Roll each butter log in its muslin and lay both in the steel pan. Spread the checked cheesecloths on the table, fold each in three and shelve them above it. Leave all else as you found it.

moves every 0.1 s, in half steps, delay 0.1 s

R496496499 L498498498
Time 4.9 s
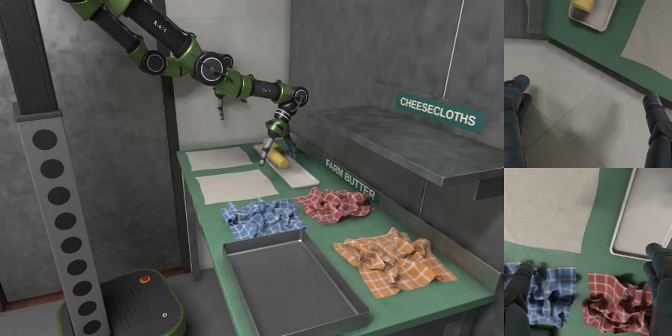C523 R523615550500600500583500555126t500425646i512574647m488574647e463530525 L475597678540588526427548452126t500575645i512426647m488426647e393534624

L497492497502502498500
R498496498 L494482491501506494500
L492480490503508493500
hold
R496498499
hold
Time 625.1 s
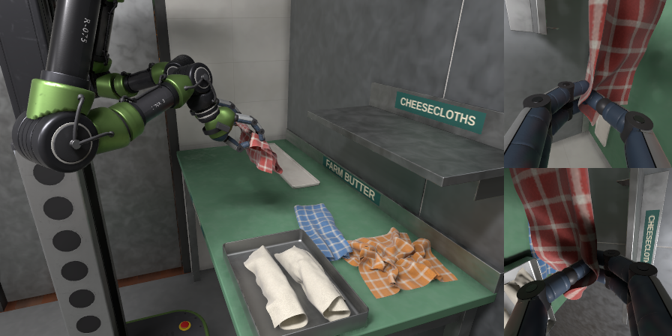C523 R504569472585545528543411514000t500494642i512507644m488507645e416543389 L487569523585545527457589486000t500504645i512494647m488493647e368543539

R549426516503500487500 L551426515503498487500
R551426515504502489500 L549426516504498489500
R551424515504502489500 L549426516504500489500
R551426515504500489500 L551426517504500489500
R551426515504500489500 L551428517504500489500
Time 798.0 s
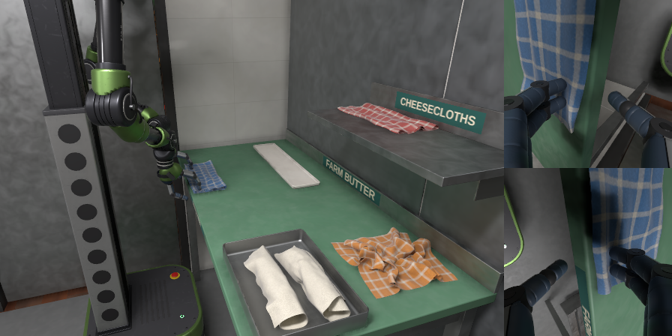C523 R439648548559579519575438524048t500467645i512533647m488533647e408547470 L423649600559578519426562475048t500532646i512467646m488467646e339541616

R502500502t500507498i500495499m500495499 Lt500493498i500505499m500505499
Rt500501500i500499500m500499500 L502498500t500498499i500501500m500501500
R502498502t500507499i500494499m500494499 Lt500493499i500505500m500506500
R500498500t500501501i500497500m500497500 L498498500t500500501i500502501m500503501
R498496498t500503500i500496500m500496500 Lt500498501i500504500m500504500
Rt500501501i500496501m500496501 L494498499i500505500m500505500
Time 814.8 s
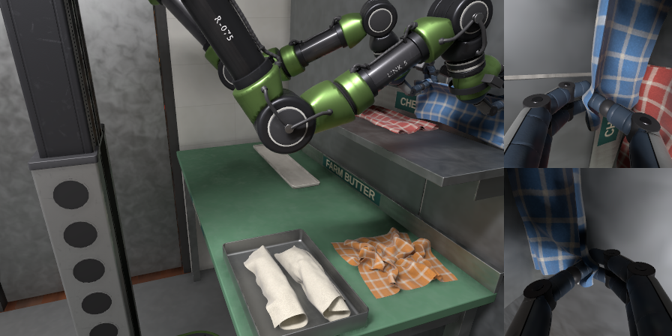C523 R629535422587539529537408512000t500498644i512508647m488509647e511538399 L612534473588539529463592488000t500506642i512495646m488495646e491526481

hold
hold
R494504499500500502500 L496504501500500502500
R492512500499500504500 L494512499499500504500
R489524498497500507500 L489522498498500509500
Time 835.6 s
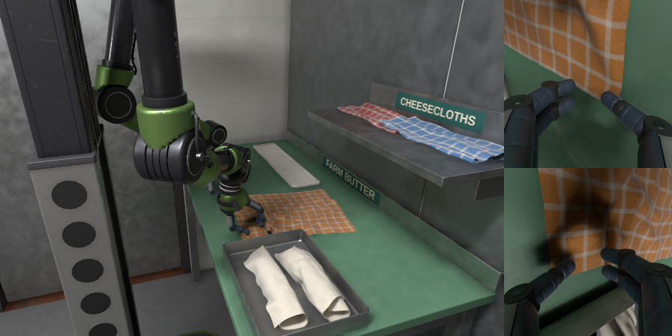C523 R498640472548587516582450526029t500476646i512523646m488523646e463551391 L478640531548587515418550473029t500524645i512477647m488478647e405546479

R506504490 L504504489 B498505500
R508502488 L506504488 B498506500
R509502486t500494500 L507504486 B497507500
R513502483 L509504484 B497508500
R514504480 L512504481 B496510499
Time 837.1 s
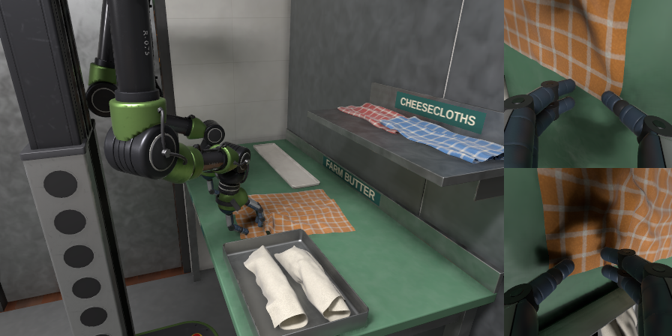C523 R498640473547587516583450526030t500476646i512523646m488523646e448551398 L477640532548587515418550473030t500525646i512477647m488478647e391547502

R527504467 L524504468 B493516499
R527504467500498498500 L526504468 B494516500
R526504468 L524504468 B494515500
R524504468 L522504470t500506501 B494514500
R524504470t500496501 L523504472 B494514499
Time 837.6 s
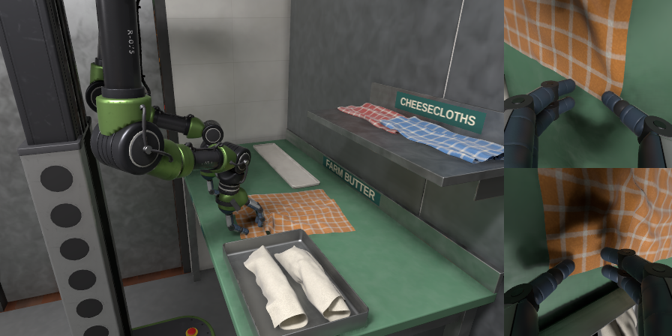C523 R498640473547587516582450527030t500476646i512523646m488523646e440551403 L477640532548586516418550473030t500525645i512477647m488478647e388548513

R522504470 L521504473 B495514499
R521504473 L521504473 B495513500
R521504475 L519504475t500506502 B495511500
R518504478 L516504478 B496510500
R516504478 L514504480t500506502 B497509500
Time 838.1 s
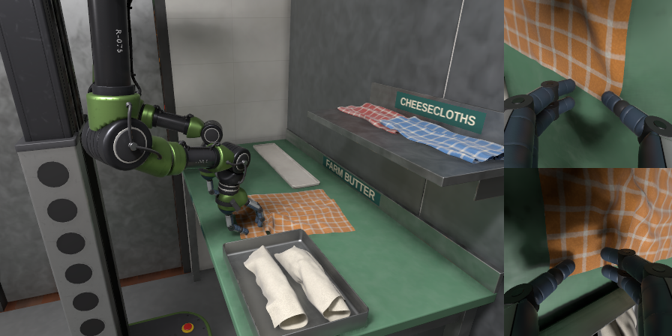C523 R498640473548586516582450527029t500476646i512523646m488523646e433550409 L477640532548587516418550473030t500524645i512477647m488478647e386549522

R514504480 L513504483 B497508500
R513504485 L511504485 B497506499
R510504488 L510504488 B498505499
R508504488 L506504490 B499504500
L505504493
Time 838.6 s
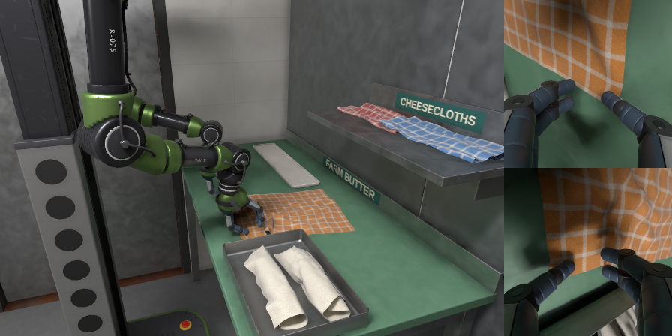C523 R498640472548586516582450527029t500476646i512523646m488523646e429550412 L477640532547587515418550473029t500524645i512477647m488478647e386549527

hold
hold
Rt500495500
hold
hold
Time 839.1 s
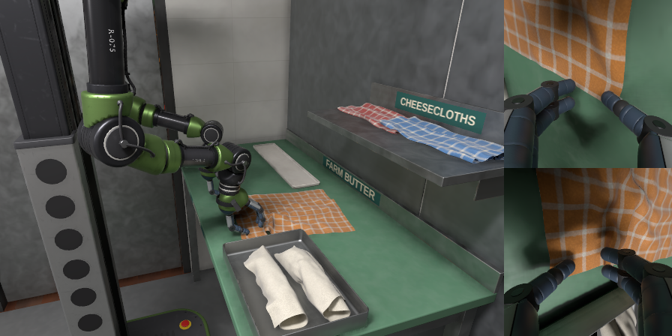C523 R498640472548586516582450527030t500476645i512523646m488523646e429550413 L477640531547587515418550473029t500524645i512477647m488478647e386549527

R500502498
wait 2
R493502495t500496502 L493502497
R484504491 L484504493
R472504484 L473504488
R460504478 L462504486
R454504476 L453504484
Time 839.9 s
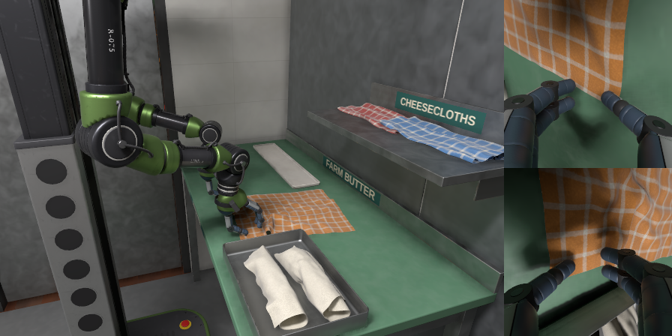C523 R497640471548586516582450527029t500477645i512523646m488523646e427550411 L476640530548587515418550473029t500524646i512477647m488478647e384549527

R452504476 L451504484
R452504476500500502500 L451504482
R452504478 L451504484
R452504478 L451504484
R450504478 L451504484
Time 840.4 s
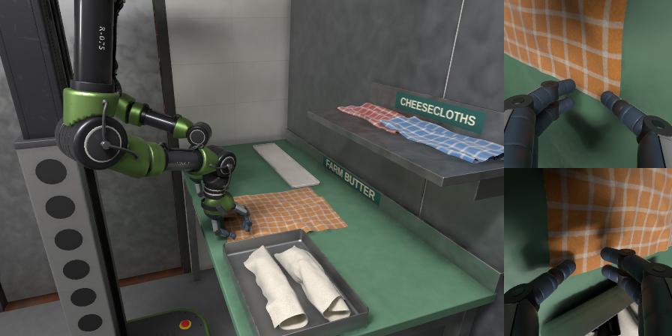C523 R487640467547587516582450527029t500477645i512523646m488523646e422548404 L466640527548587516418550473029t500524646i512477647m488478647e376547530

R448502479t500493502 L449504485
R449502481 L449504485
R456504485 L456504487
R467504489 L465504489
R480504492 L478504495t500508501
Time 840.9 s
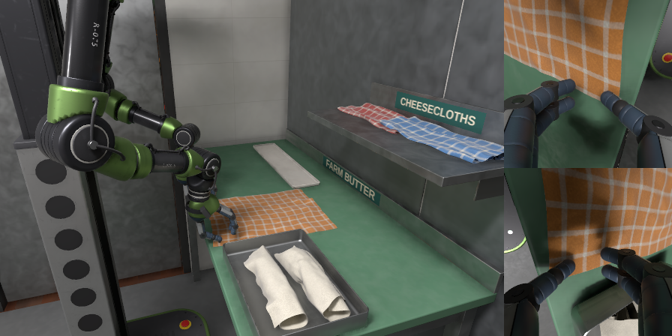C523 R477640463547587516582450527029t500476646i512523646m488523646e420546396 L457640524548587516418550473029t500523646i512477647m488478647e369544534

Rt500493501
R495504497
hold
Rt500493501
hold
R498498498t500492501i500501500 L496496499t500508502i500499500m500499500
R498486498500500498500 L496484499
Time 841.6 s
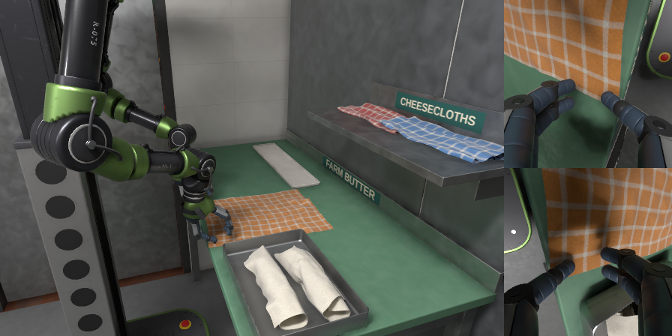C523 R475640462547587516583450527030t500476645i512523646m488523646e420545394 L454640523548587515418550473029t500524645i512477647m488478647e367543535

R491474498499500496500t500491501i500502500m500502500 L493474495502500498500t500510502i500498500m500498500
R485470499501500494500 L490470490503500493500m500498500
R471474498502500491500t500499499i500505500m500505500 L479476480504500491500t500501499i500495500m500495500
R452486496503500487500t500502499 L468486468505502487500t500497499
R448498495505500487500t500501499i500505500m500505500 L468498466505502485500t500498499i500495500m500495500
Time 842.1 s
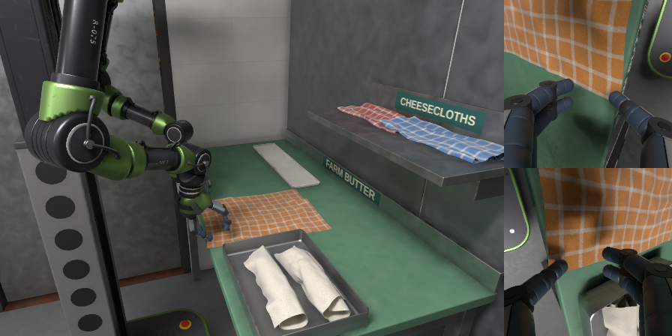C523 R472636462550585516581448526041t500467646i512525646m488525647e420544390 L452636521550585517419552473041t500534647i512475647m488475647e365542540

R460512497505500487500 L477510472503500485500t500499499
R482524500506500488500t500499500i500503500m500503500 L492522483502500489500t500501499i500497500m500497500
R497532503504500491500 L502532491502500491500
R501530504i500501500 L505530497
L503520497
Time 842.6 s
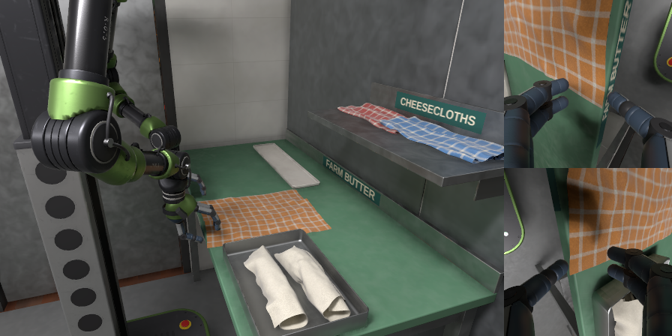C523 R465638462558580518576439524045t500468645i512531646m488531647e429542382 L448638516558580519424561475045t500532645i512469647m488469647e368540552

hold
R500502500
hold
hold
hold
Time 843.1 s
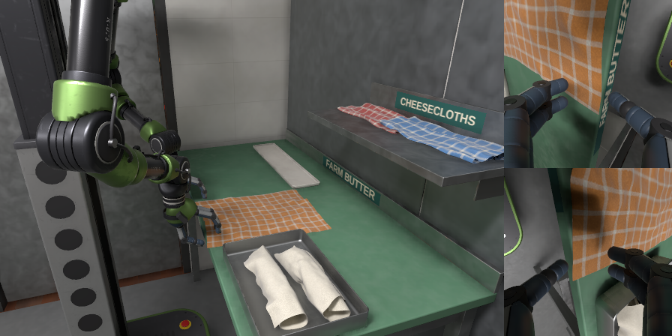C523 R466641462558579519575439524046t500468645i512531646m488531647e430542383 L449641516558579519425562476046t500532645i512469647m488469647e369541552

hold
L502500500
R502502498 L502502500
L502502500
hold
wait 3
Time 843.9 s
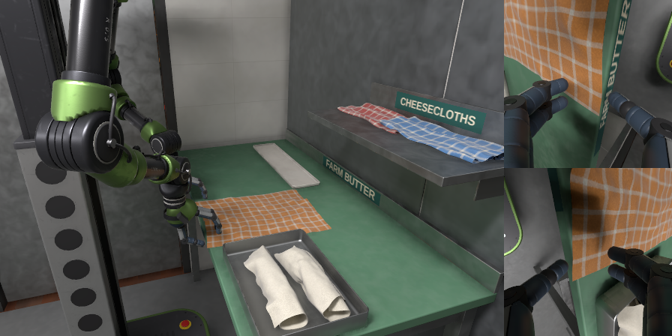C523 R466641462558579519575439524046t500468645i512531646m488531647e429542383 L449641516558579519425561476046t500532645i512469647m488469647e370541552

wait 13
R498510502 L500510500
R497520503t500501500m500499500 L498520500i500501500m500501500
R497530503 L498530500t500499500
R498532500 L498532500
R498532500 L500532500
R500530500 L500530500
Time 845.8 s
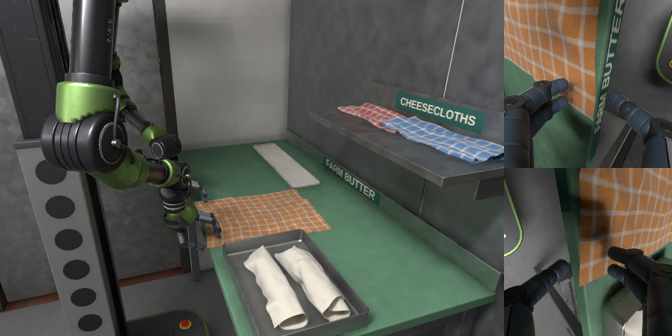C523 R466645462558579519575439524045t500469645i512531646m488530647e430543385 L449645516558579519425562476045t500532645i512470647m488470647e371542551

R500520500 L500520500
hold
Ri500499500m500499500 L498504500
R500504500 Lm500501500
Li500502499
